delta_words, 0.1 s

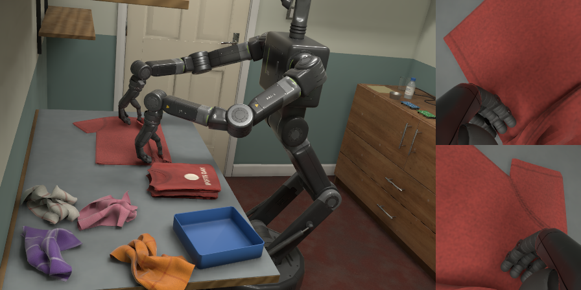R -272 750 1884, 39 92 8, -90 39 -21, 32, tips 15 23 125, 21 70 126, 4 70 125, -13 69 121, -28 72 109. L -141 752 1561, 51 85 11, 83 -52 20, 30, tips 15 -24 124, 21 -69 125, 4 -69 125, -12 -69 121, -28 -71 109. Base. Camera 784, 5 40 92, 99 -13 0

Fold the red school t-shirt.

R left 8 up 11 near 6 tipnear 1 tipleft 4 close 1t500500500i500500500m500500500r500501500l500501500 L left 8 up 10 near 4 tipnear 1 tipleft 5 close 1t500500500i500500500m500500500r500499500l500500500 B500500500
